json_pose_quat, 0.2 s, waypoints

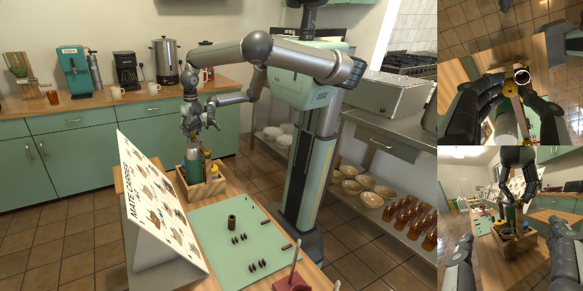R 448 -199 188, 50 87 -3, 87 -50 -1, 126, tips 0 -75 145, 23 74 147, 0 74 147, -23 74 147. L 547 -91 234, -1 -1 -100, -93 36 0, 25, tips 0 22 146, 23 -18 146, 0 -21 147, -23 -18 147. Base. Camera 851 810 682, -38 -79 -48, -90 43 0
{"right": {"position": [0.448, -0.199, 0.188], "rotation": [0.350, -0.623, -0.357, -0.602], "gripper": 0.126, "thumb": [0.000, -0.075, 0.145], "index": [0.023, 0.074, 0.147], "middle": [0.000, 0.074, 0.147], "ring": [-0.023, 0.074, 0.147]}, "left": {"position": [0.547, -0.091, 0.234], "rotation": [0.004, 0.567, -0.824, 0.001], "gripper": 0.025, "thumb": [0.000, 0.022, 0.146], "index": [0.023, -0.018, 0.146], "middle": [0.000, -0.021, 0.147], "ring": [-0.023, -0.018, 0.147]}, "base": [0.000, 0.000, 0.000]}

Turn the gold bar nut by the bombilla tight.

{"right": {"position": [0.449, -0.198, 0.188], "rotation": [0.350, -0.623, -0.360, -0.600]}, "left": {"position": [0.546, -0.089, 0.233], "rotation": [0.003, 0.227, -0.974, 0.001], "gripper": 0.007, "thumb": [0.000, -0.003, 0.133], "index": [0.023, -0.005, 0.141], "middle": [0.000, -0.005, 0.141], "ring": [-0.023, -0.004, 0.141]}}
